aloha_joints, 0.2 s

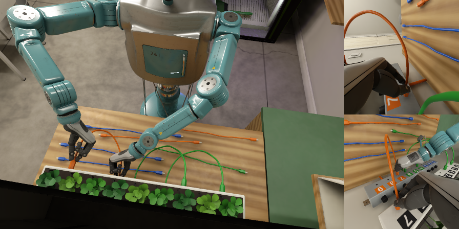R joints 123 42 -115 93 87 -44 -64, 639 -225 294, 77 -32 -56, 0 87 -50, 0, tips 15 40 125, 17 57 127, 7 45 63. L joints 97 -3 -122 58 48 -9 2, 660 -105 131, 76 -4 -65, 5 100 -1, 0, tips 17 -37 125, 17 -55 126, 6 -45 63. Torso joints 304. Base. Camera 764 96 975, -44 -3 -90, -14 99 3
[1.690, -0.048, -2.128, 1.009, 0.833, -0.152, 0.031, 0.00, 0.017, -0.037, 0.125, 0.017, -0.055, 0.126, 0.006, -0.045, 0.063, 2.145, 0.741, -2.014, 1.630, 1.527, -0.772, -1.110, 0.00, 0.015, 0.040, 0.125, 0.017, 0.057, 0.127, 0.007, 0.045, 0.063, 0.304, 0.000, 0.000, 0.000]

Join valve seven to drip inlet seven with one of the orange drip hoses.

[1.696, -0.061, -2.154, 0.982, 0.857, -0.132, 0.028, 0.01, 0.017, -0.053, 0.120, 0.019, -0.039, 0.120, 0.006, -0.045, 0.063, 2.138, 0.735, -2.013, 1.612, 1.531, -0.768, -1.121, 0.00, 0.016, 0.055, 0.120, 0.019, 0.041, 0.121, 0.007, 0.045, 0.063, 0.304, 0.000, 0.000, 0.000]
